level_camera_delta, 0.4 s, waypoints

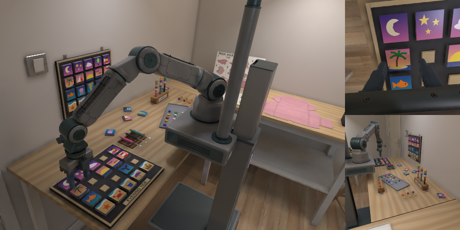R -290 669 648, -1 100 0, 49 1 87, 55. Base. Camera 1536, 5 48 87, 100 -9 0

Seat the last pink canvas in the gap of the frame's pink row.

R519476651500519499515 B500500500
